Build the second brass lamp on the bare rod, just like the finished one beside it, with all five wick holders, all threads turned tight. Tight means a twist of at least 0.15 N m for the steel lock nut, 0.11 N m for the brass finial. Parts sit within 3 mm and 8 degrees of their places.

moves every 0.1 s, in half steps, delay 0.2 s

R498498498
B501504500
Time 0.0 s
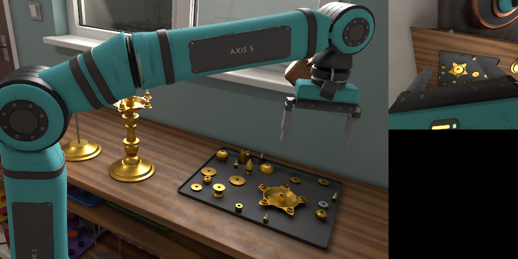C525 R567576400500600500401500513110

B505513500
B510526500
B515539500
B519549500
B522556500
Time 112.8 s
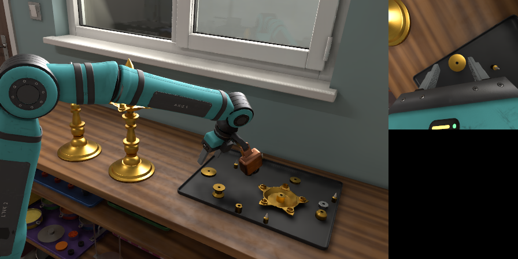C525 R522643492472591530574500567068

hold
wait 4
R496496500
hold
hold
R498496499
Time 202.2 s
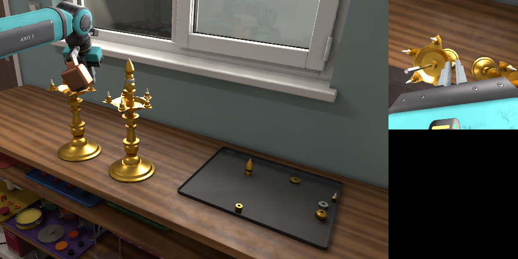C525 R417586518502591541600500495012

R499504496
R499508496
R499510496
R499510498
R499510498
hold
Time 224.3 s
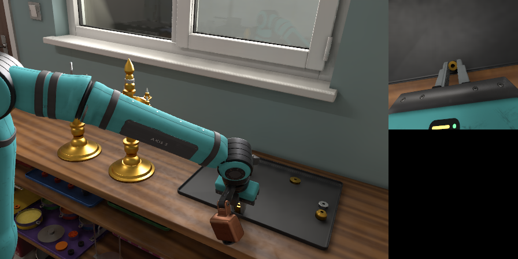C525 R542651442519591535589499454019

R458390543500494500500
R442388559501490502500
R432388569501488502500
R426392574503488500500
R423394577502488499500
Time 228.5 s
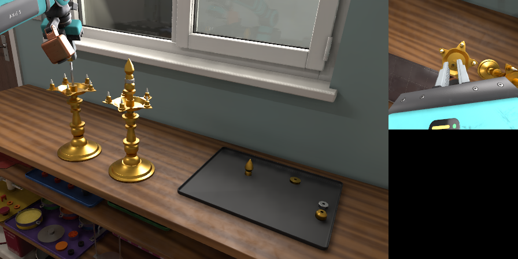C525 R400568521499592540600500504019

hold
R501500496
R501502496
R501504496502500500500
R500508498
R500510498
R500512498
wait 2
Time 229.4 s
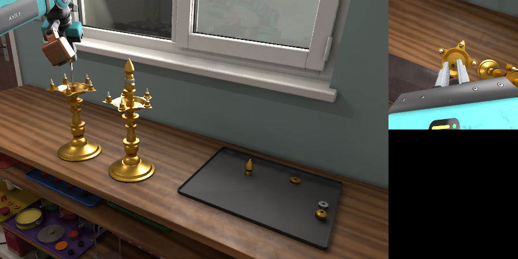C525 R401570521499591541600500504019

hold
hold
R500512498
R500528498
R500556498
R500576498
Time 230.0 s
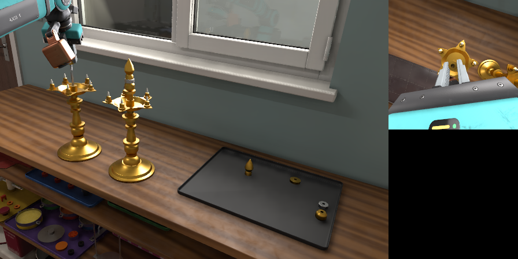C525 R401571521499591541600500504019

R500580498
R500572498
R499552496
R499534496
hold
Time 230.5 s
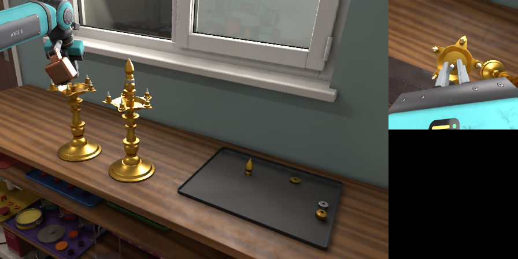C525 R401587521499591541600500504019

hold
R500500498
hold
hold
R500498498500500500525
hold
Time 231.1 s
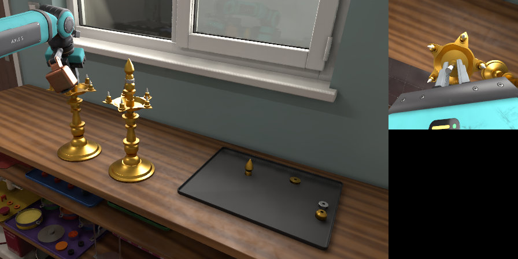C525 R401589521499591541600500504019

hold
hold
R500488498
R501472496
R508458486
R518456466
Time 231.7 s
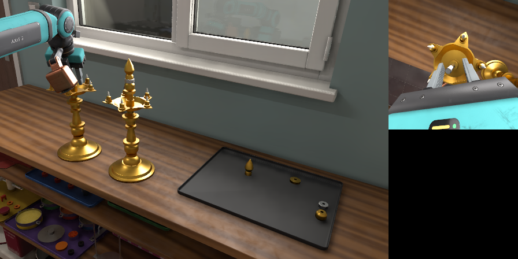C525 R401588521499591541600500504044

R529460448
R537464433
R558462437498502500500
R587458452
R616454476496504499500
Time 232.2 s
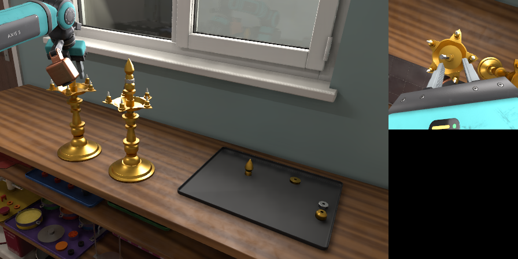C525 R406580513499591541600500504044

R633452493496504499500
R638452502496506499500
R641456507496506499500
R646462508496506499500
R648472506498506498500
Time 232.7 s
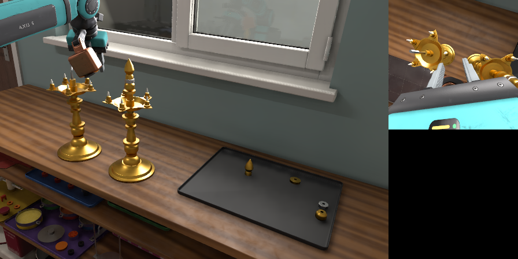C525 R429571509499592539600500502044

R649484502498508498500
R651498499498508498500
R648510494498508498500
R647524490500508498500
R642536484500508498506
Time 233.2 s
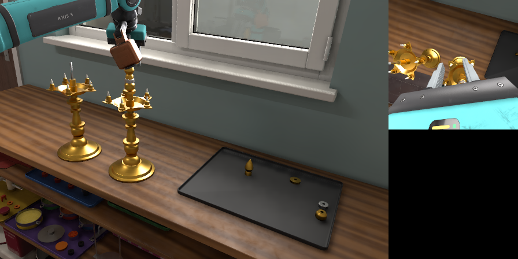C525 R459567510501593537600500498044

R639546482501508498500
R637554479500508500500
R635560478502510500500
R633562477
R630564476501508498500
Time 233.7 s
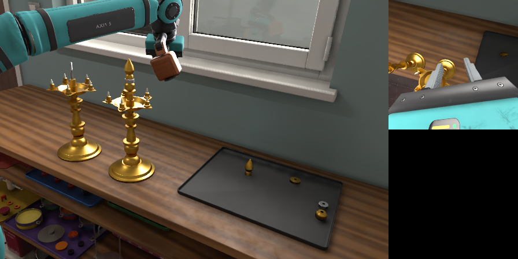C525 R488576507503593537600500493050

R630564474501508498500
R630568475501510498500
R628570474501510497500
R626572473
R624572473500508500500
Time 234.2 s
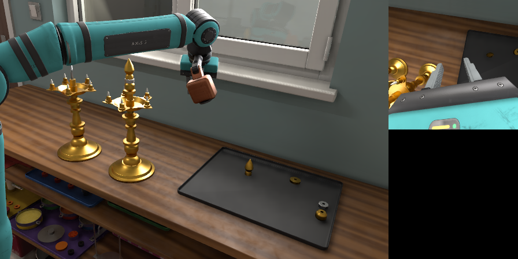C525 R515589503505592538599500487050

R624572472500508500500
R624572473502510499500
R622572472501508497500
R624572470501508497500
R622572471501508497500
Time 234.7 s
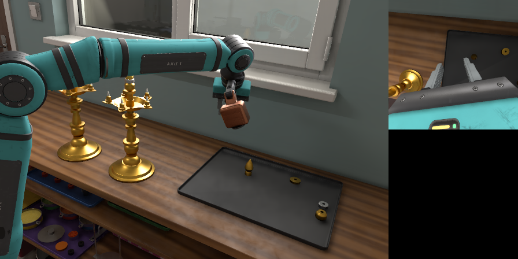C525 R540604497507592538598500482050

R625572471502510499500
R623574472502508499500
R623572470502508499500
R621574471501508497500
R621574470501508497500
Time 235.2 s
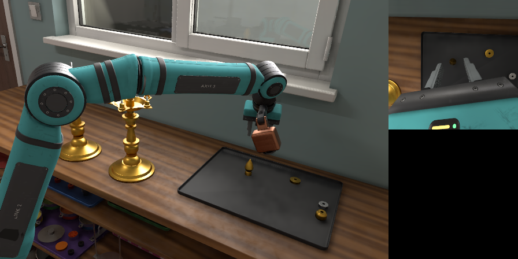C525 R566620492509592538597500476050

R618576472501508497500
R611578475502508499500
R594574477502508499500
R567566484
R535556490
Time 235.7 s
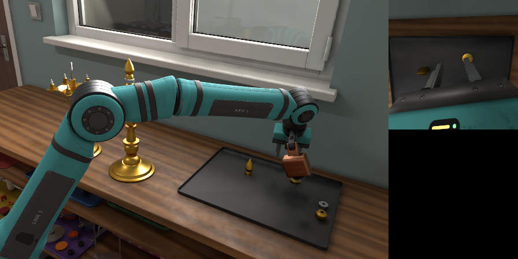C525 R592637486512591539596500471050

R513542495
hold
hold
hold
hold
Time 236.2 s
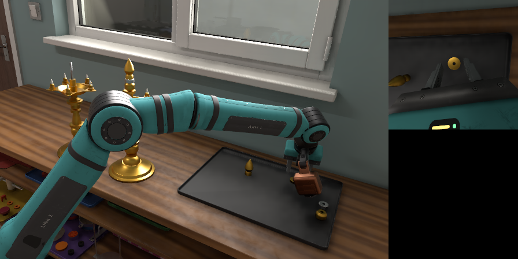C525 R597646485512591539595500470050

hold
hold
R497496499
R496496500
hold
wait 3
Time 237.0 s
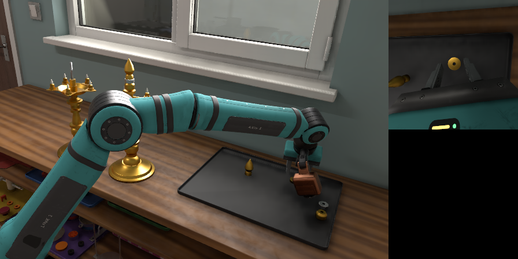C525 R597646485513591539595500470050

R499510498
R499526498
R499540498
R497544499
R497530499
hold
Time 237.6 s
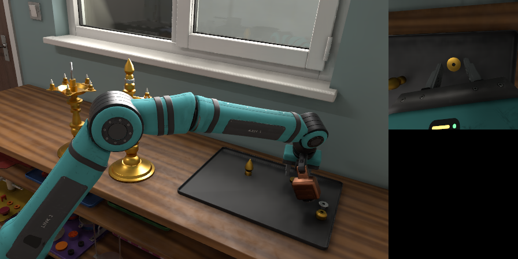C525 R597652485512591539595500470050

hold
R496496498500500500460
R496496498500500500460
R498496497500500500463
R499496498
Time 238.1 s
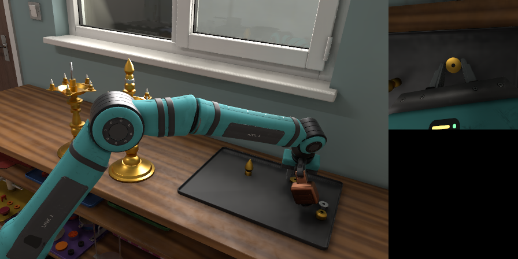C525 R597654485512591539595500470035

hold
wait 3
R497476499
R495456499
R480428502
R462410506500498500500
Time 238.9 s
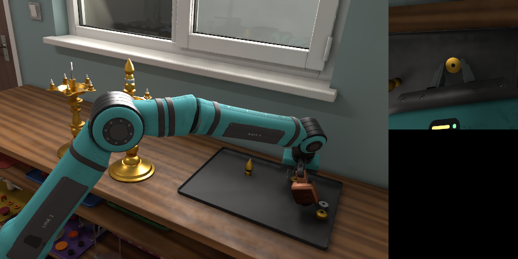C525 R597650485512591539595500470034

R434400513500496500500
R410398517500494500500
R390402521500492500500
R380408523500492500500
R376412524500492500500
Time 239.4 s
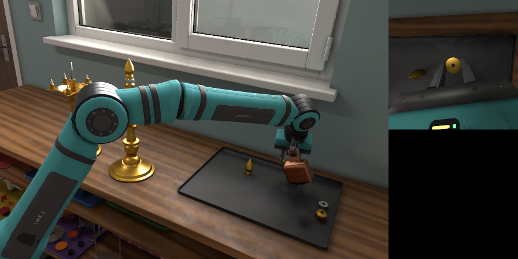C525 R584633488512591539596500472034

R374416523500492500500
R374416522500492500500
R373416524500492500500
R374416524500492500500
R374414524501492502500
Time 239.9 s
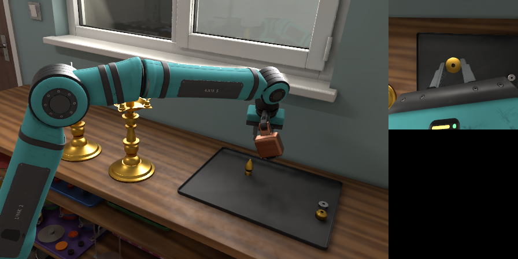C525 R559617493510591539597499477034

R375416525501492502500
R373416525501492502500
R373418525500492500500
R372416526500490500500
R374416524500490500500
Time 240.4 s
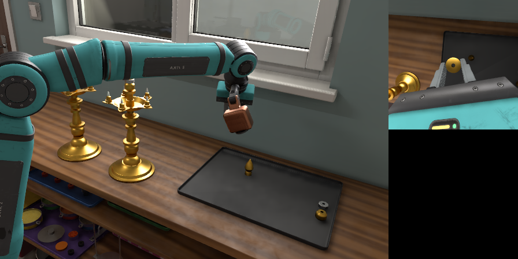C525 R534600499508591540598499482034

R371420523
R369424522501492502500
R368426523501492502500
R367428525500490500500
R364430524502492499500
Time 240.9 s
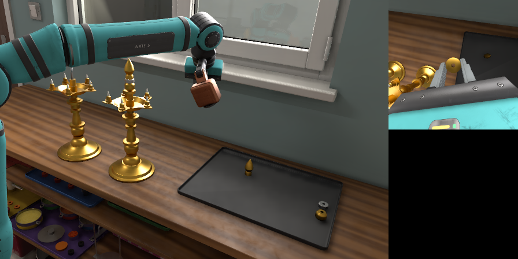C525 R508585504505592540599499488034

R362436523502492499500
R360440522503492501500
R360444523501492502500
R358448522501492502500
R357452523500492500500
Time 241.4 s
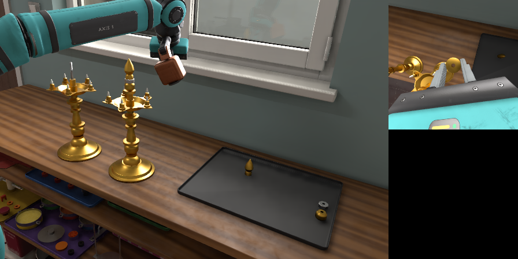C525 R480572509504591541600499493034

R355456522500492500500
R352462521501492502500
R353470522501494502500
R351476521500494502500
R351482521500494502500
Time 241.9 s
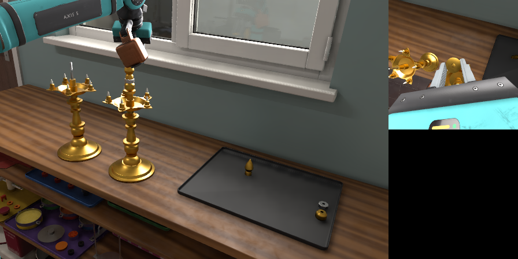C525 R451564514502592540600499498034

R348488519500494502500
R349492520502494502500
R349498519502494500500
R353504519500494500500
R371510517500494502500
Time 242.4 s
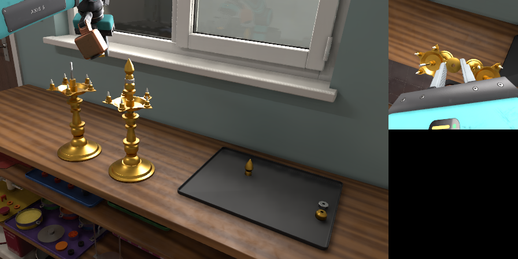C525 R418562519501591540600499501034

R393516513
R431526509500496502500
R464530503
R488524500
hold
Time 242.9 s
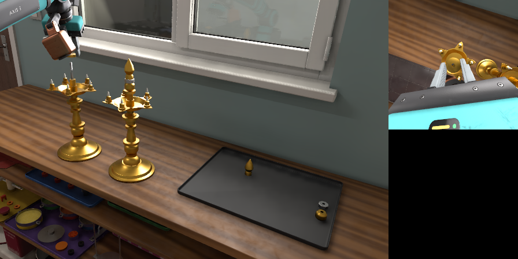C525 R401567521499591540600499504034

R500502498
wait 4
R502500498
hold
hold
hold
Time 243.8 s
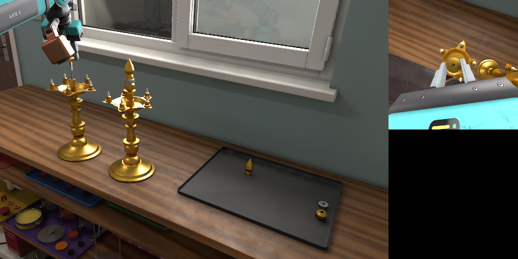C525 R401568521499592540600499504034

R500498498
R500500498
R500504498
R500508498
R500510498
R500510498
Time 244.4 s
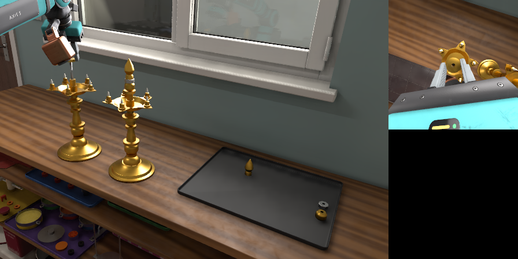C525 R401569521499592540600499504034

R500506498
hold
hold
hold
R500516498
R500534498
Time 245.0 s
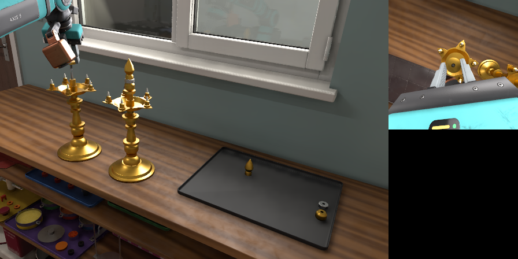C525 R401571521499592540600499504034

R500558498
R499566496
R499558496
R500548498
hold
